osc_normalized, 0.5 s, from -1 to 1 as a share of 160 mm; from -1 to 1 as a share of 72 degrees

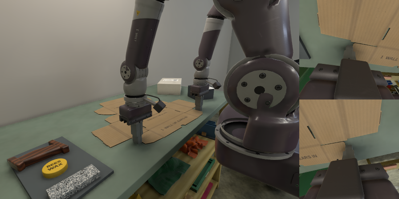R 320 -183 12, 0 -1 -100, -10 -100 1, 0. L 362 212 13, 1 1 -100, -10 -100 -1, 0. Base. Camera 39 517 285, 62 -72 -30, -76 -65 -2

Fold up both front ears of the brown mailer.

[0.166, -0.073, 0.027, -0.004, 0.002, 0.074, 1.00, -0.063, -0.064, 0.021, -0.001, 0.003, 0.071, 1.00, 0.000, 0.000, 0.000]
